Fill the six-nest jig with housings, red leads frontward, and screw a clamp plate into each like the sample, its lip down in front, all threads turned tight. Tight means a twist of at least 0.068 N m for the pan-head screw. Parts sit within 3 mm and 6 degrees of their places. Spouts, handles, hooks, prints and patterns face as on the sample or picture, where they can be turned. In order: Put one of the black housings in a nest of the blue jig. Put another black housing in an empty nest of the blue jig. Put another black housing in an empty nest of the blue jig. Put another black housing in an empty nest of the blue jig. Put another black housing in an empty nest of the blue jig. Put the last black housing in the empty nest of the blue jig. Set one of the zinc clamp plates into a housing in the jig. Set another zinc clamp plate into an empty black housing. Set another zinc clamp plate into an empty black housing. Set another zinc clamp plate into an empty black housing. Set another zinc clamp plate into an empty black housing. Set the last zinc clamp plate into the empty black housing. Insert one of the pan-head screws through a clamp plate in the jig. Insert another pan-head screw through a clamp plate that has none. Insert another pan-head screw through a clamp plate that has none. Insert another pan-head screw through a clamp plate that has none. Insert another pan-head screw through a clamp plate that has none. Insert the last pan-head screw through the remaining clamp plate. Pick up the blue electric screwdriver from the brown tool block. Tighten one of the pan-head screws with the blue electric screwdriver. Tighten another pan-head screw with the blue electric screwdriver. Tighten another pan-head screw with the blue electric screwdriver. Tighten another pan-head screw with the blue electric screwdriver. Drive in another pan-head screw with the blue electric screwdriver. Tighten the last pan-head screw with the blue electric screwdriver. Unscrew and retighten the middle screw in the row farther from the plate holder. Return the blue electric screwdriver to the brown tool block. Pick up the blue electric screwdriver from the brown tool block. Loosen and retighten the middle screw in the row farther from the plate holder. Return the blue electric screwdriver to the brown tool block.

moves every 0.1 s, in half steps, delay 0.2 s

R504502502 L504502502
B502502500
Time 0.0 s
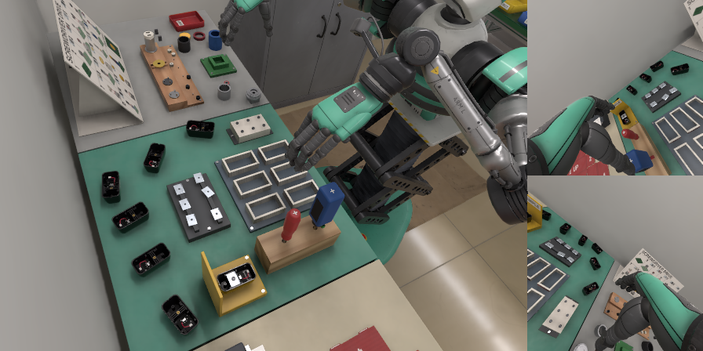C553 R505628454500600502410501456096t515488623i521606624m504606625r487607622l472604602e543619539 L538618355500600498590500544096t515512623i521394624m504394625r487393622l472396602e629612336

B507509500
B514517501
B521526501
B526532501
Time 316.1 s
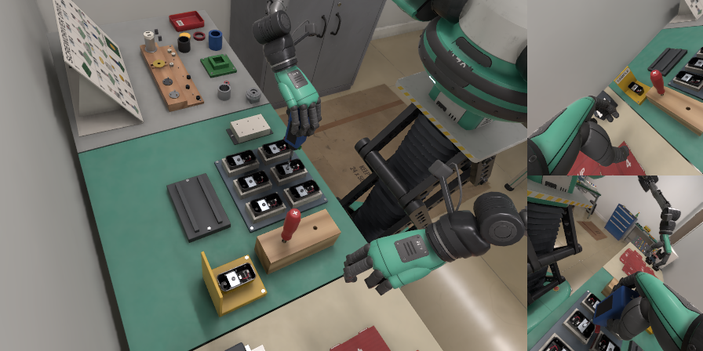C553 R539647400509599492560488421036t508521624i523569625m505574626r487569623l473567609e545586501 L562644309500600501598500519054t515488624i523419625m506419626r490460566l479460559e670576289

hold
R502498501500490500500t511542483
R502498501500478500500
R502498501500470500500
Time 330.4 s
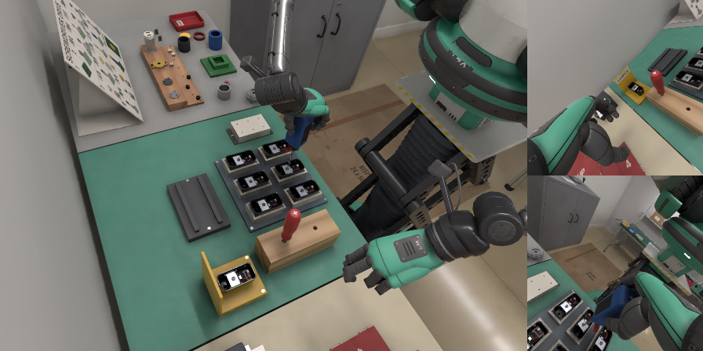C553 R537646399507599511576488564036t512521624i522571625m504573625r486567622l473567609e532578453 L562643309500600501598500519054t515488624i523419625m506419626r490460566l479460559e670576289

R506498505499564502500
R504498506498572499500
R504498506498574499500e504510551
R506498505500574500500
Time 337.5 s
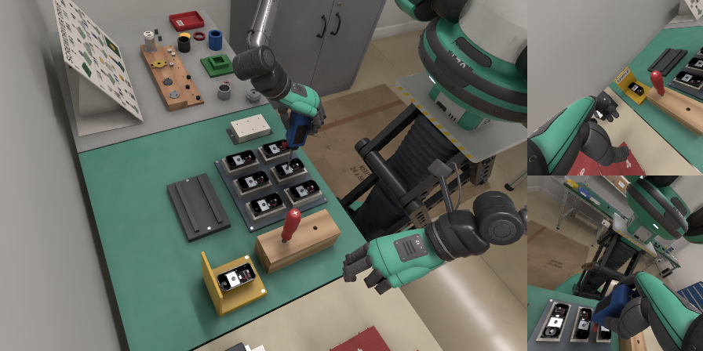C553 R537647400512599505598488517036t513522624i523572626m504573626r487566622l473567609e533580469 L562643309500600501598500519054t515488624i523419625m506419626r490460566l479460559e670576289

R504500502499460502500
R500500500500460500500
R502500501500462500500e499500446
R502500501500462500500
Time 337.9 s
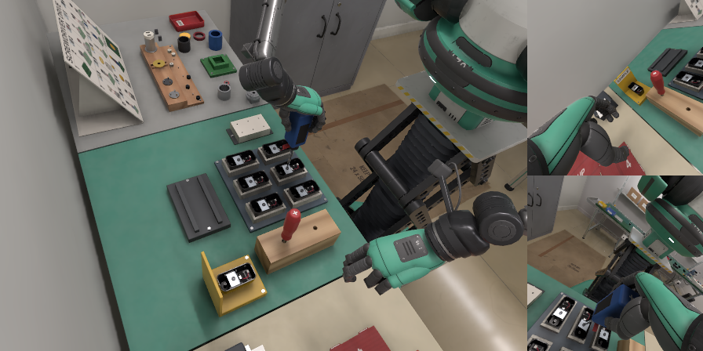C553 R537647400510599507589488544036t513522624i523572626m504573626r487566622l473567609e532579462 L562643309500600501598500519054t515488624i523419625m506419626r490460566l479460559e670576289

R502500501499460502500
R503500499499460502500
R501500498500464500500e504492455
R502500501500478500500
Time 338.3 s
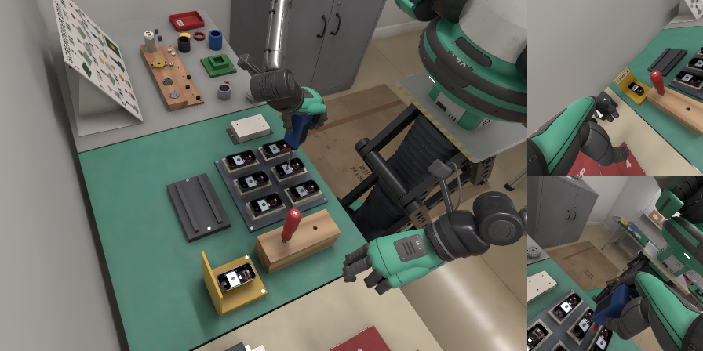C553 R536647400508599509573488567036t512522624i523571626m504573626r487567622l473567609e532578456 L562643309500600501598500519054t515488624i523419625m506419626r490460566l479460559e670576289

hold
hold
hold
Rm500485495r502494498
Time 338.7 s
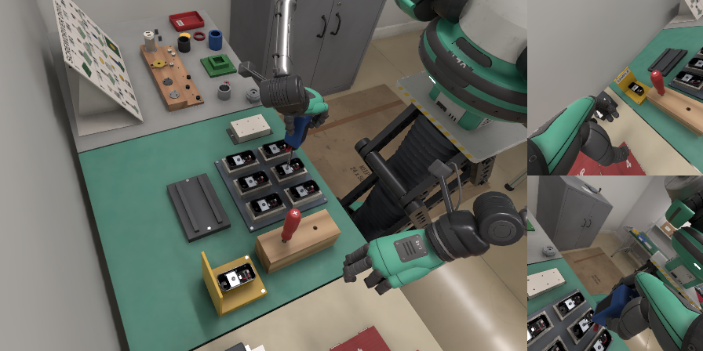C553 R536647399507599510564488576036t512522624i523571626m504573626r487567622l473567609e532577452 L562643309500600501598500519054t515488624i523419625m506419626r490460566l479460559e670576289

hold
hold
R505502503499506502500
R505502503499516502500
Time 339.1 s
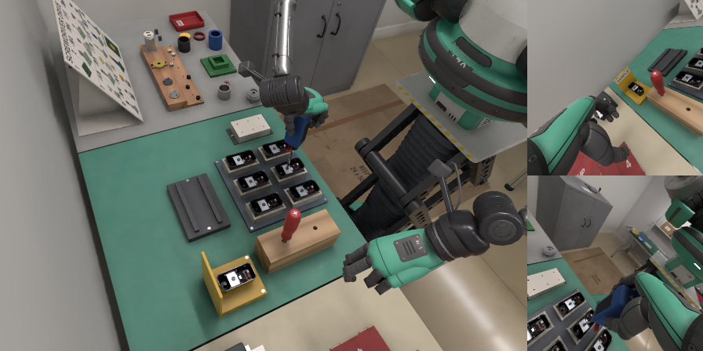C553 R536647400507599510564488575036t511522624i523571625m504574626r487567622l473567609e532577452 L562643309500600501598500519054t515488624i523419625m506419626r490460566l479460559e670576289

R504502502500520500500
R501502503500520500500t504540484i497478493m500484495
hold
R504496502
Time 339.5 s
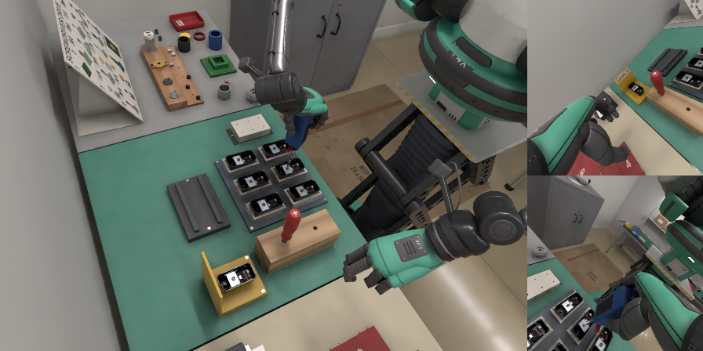C553 R536647400508599510573488568035t507521623i523570625m505574626r487568622l473567609e532577454 L562643309500600501598500519054t515488624i523419625m506419626r490460566l479460559e670576289

R504492500t508541484
R504488502
R504492502e502498483
Re502498483
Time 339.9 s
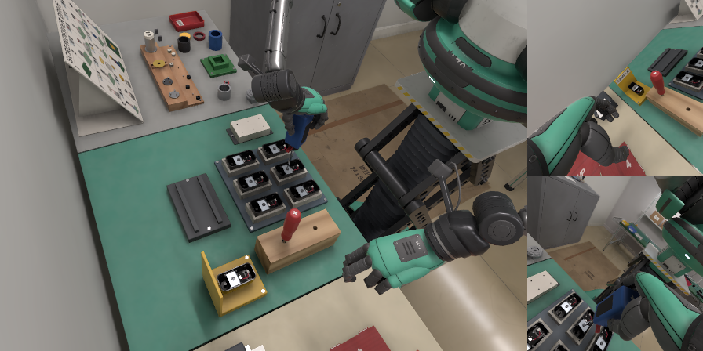C553 R536646400508599509575488565036t507521623i522570625m505574626r487568622l473567609e532577455 L562643309500600501598500519054t515488624i523419625m506419626r490460566l479460559e670576289

Rt509541484
hold
R504498502500502500500
R503496504500506500500
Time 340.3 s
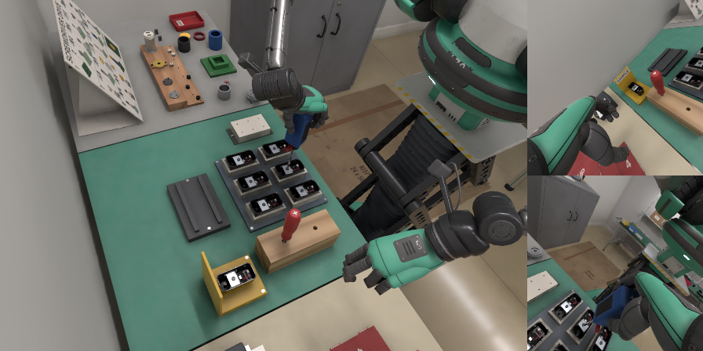C553 R536645400508599509575488565036t509521624i522570625m505574626r487568622l473567609e532576455 L562643309500600501598500519054t515488624i523419625m506419626r490460566l479460559e670576289

R503496504500510500500
R505498503500524500500
R505500503500540500500
R505500504500556500500t508542484i499478493r501494498e500510527
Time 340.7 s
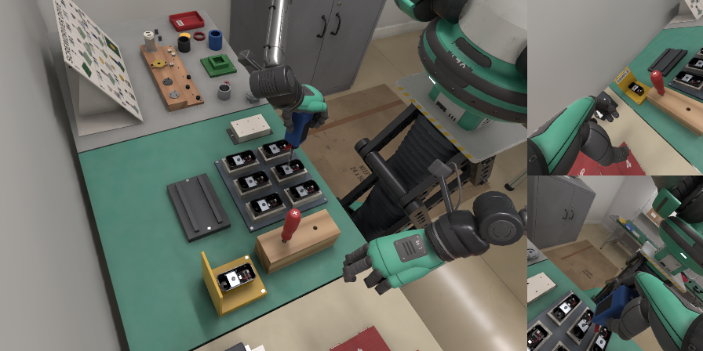C553 R536645400508599509579488561036t510521624i522570625m505573626r487567622l473567609e532576456 L562643309500600501598500519054t515488624i523419625m506419626r490460566l479460559e670576289

R505500504500568500500
R508500506499576502500e503508548
R506500505500578500500e508504557
R505498504500578500500e511504559
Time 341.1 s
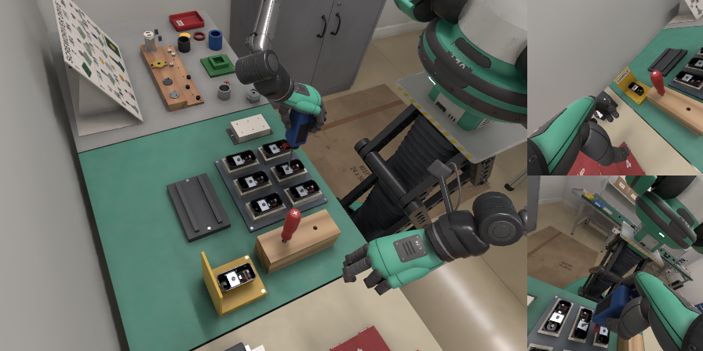C553 R537645400511599505597488521036t512521624i522570625m505573625r487566622l473567609e532577464 L562643309500600501598500519054t515488624i523419625m506419626r490460566l479460559e670576289

R506500505500580500500
R508498506497580501500
R509500509497578501500e522500560
R507500504500570500500
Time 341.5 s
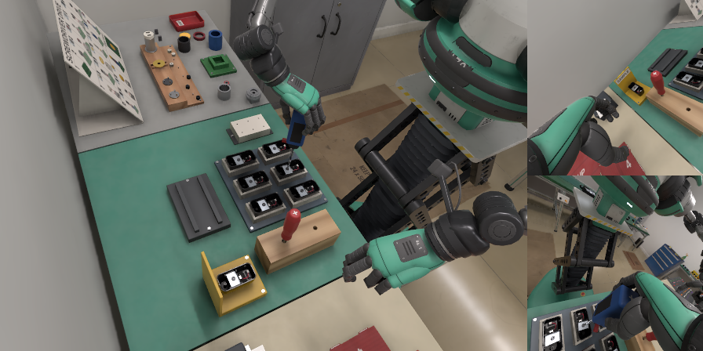C553 R538645400512599499592489463036t512521624i522570625m505573625r487566621l473567609e535578481 L562643309500600501598500519054t515488624i523419625m506419626r490460566l479460559e670576289

R505500503500558500500
R503498504498540499500
R505500503500526500500
R505500503500512500500
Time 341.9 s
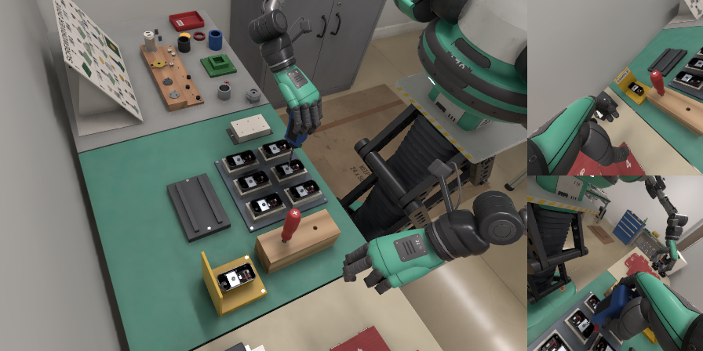C553 R539645400510599494565489425036t512521624i522570625m505573625r487566621l473567609e542577496 L562643309500600501598500519054t515488624i523419625m506419626r490460566l479460559e670576289

L504502502
hold
hold
hold
hold
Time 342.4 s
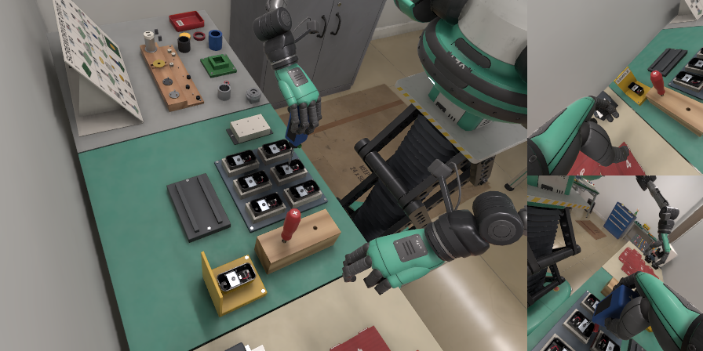C553 R539645400510599493559488420036t512521624i522570625m505573625r487566621l473567609e544577500 L562643309500600501598500519054t515488624i523419625m506419626r490460566l479460559e670576289

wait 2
R502500501
hold
R502502501
R502504501
R502504501
R504504502
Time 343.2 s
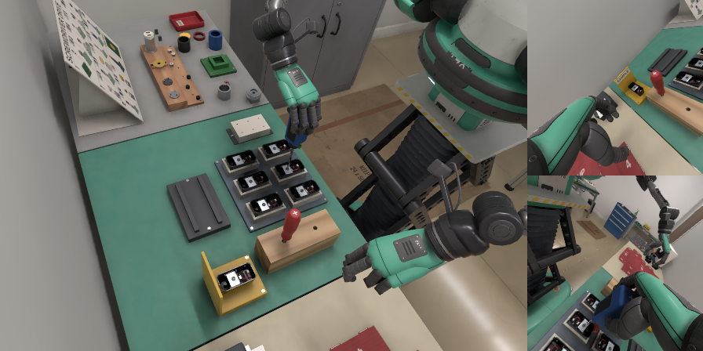C553 R538646400510599493559488420036t512521624i522570625m505573625r487566621l473567609e544577499 L562643309500600501598500519054t515488624i523419625m506419626r490460566l479460559e670576289

hold
R506502505499498502500
R505500504499496502500
R501500503500496500500
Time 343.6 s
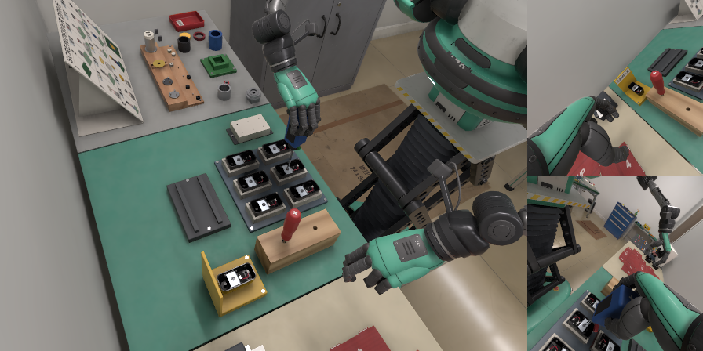C553 R538647400510599493559488420036t512521624i522570625m505573625r487566621l473567609e543578499 L562643309500600501598500519054t515488624i523419625m506419626r490460566l479460559e670576289

R503500499502496501500
R504502500502494501500
R503500504500494500500
R503500504500496500500
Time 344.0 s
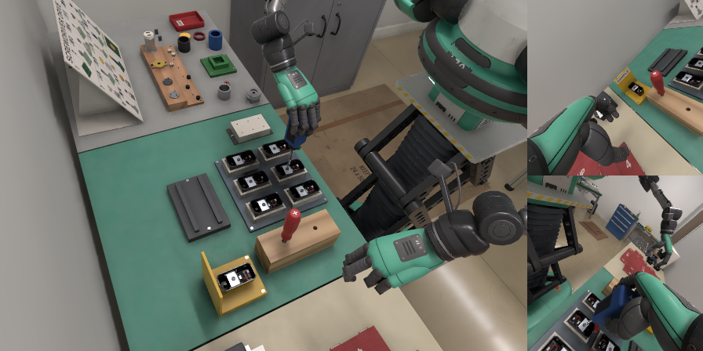C553 R538647400509599493561489422036t512521624i522570625m505573625r487566621l473567609e543578498 L562643309500600501598500519054t515488624i523419625m506419626r490460566l479460559e670576289

R504498500 L504500502
hold
hold
hold
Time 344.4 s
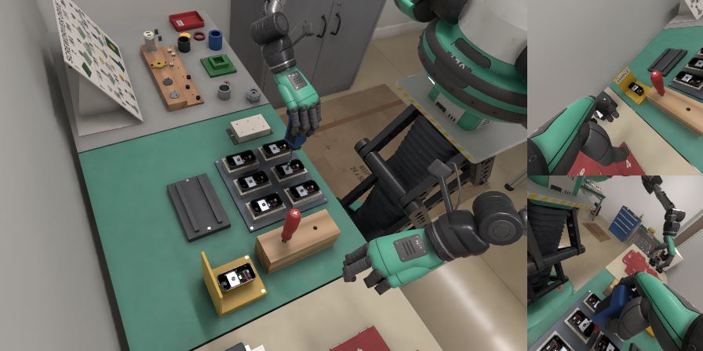C553 R539647400510599493564489424036t512521624i522570625m505573625r487566621l473567609e542578497 L562643309500600501598500519054t515488624i523419625m506419626r490460566l479460559e670576289

hold
hold
R501500503500492500500
R501500503500486500500
R504500502500484500500 L504502502
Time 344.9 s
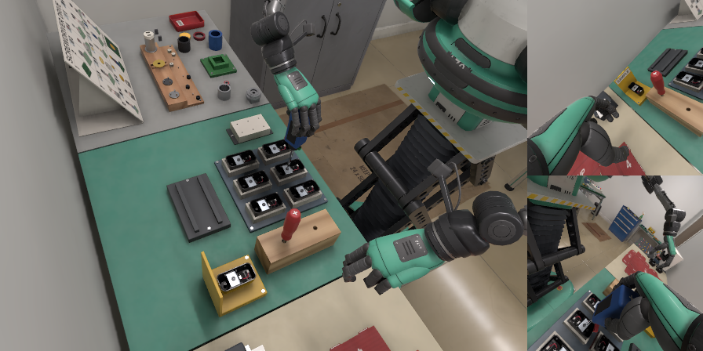C553 R539647400510599494564489424036t512521624i522570625m505573625r487566621l473567609e542578497 L562643309500600501598500519054t515488624i523419625m506419626r490460566l479460559e670576289

R504500502500484500500t506542483r501496499
R503500504500482500500
R501500503500480500500
R501500503500476500500
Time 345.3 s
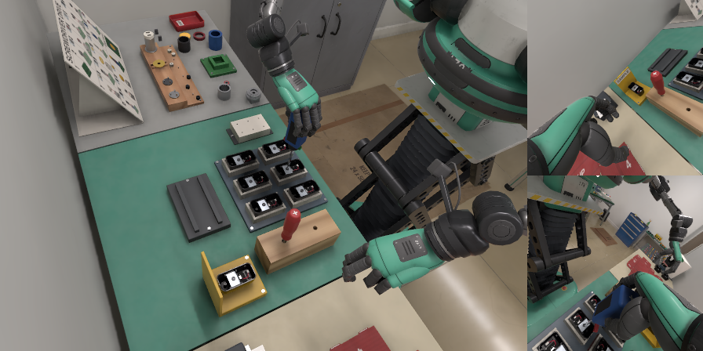C553 R538647400510599495572489431036t512521624i522570625m505573625r487566621l473567609e541578494 L562643309500600501598500519054t515488624i523419625m506419626r490460566l479460559e670576289

R501500503500474500500
R501500503500468500500
R501500503500464500500t502542483i498476492r501499500e478502445
R502500501500462500500
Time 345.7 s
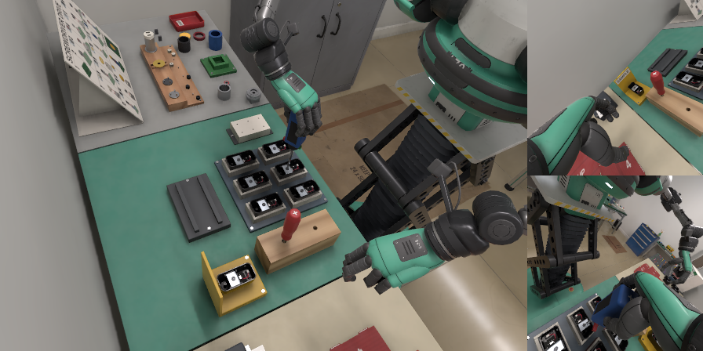C553 R538647400511599496582488444036t516521624i522571626m504572625r487565621l473567609e539579490 L562643309500600501598500519054t515488624i523419625m506419626r490460566l479460559e670576289

R504500500501464503500t499542483i499475492r501501500
R503500499502476501500
Rt498542483
Rr501499500
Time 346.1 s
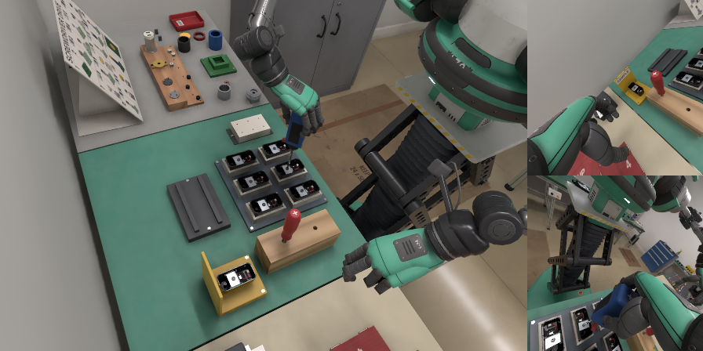C553 R538647400512599499594488468036t518521624i521572626m504572625r487564621l473567609e536579482 L562643309500600501598500519054t515488624i523419625m506419626r490460566l479460559e669576289

hold
Rt498541483r501498500
R505500503499496502500
R505500504499484502500
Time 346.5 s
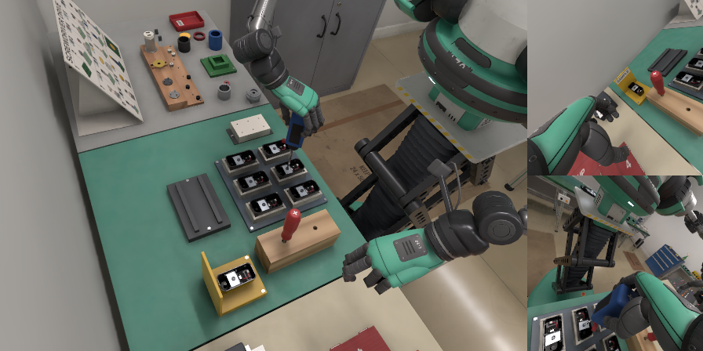C553 R538647400512599500595488471036t516521624i522572626m504572625r487565621l473567609e535579481 L562643309500600501598500519054t515488624i523419625m506419626r490460566l479460559e669576289

R501500503500470500500t497541483r501500500
R502500501500462500500e484502437
R500500500500460500500
R501500498502462501500i498476492r501496499
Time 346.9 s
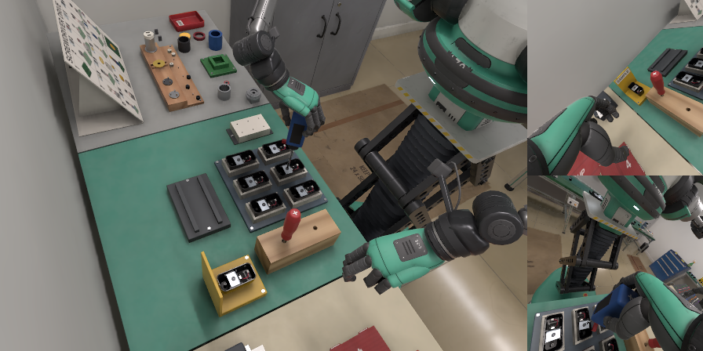C553 R538647400512599501598488481036t515521624i523572626m504572625r487565622l473567609e534580478 L562643309500600501598500519054t515488624i523419625m506419626r490460566l479460559e670576289

R501500498502462501500
R500500500500462500500
R500500500500462500500e495500442
R503500504499462502500
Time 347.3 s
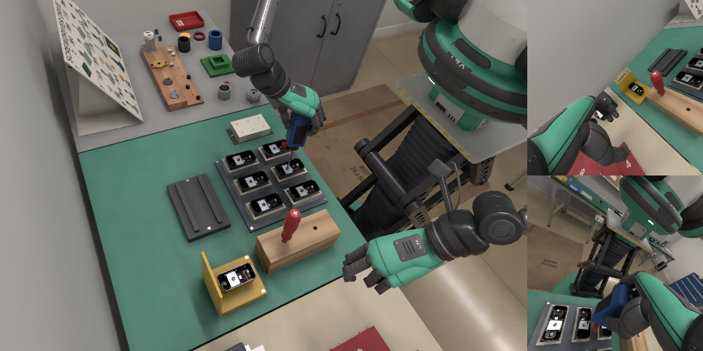C553 R537647400511599504599488509036t513522624i522572625m504573626r487566622l473567609e533579469 L562643309500600501598500519054t515488624i523419625m506419626r490460566l479460559e670576289

R504500500501460503500
R502500496502460501500
R501500498500462500500
R504500502499462502500
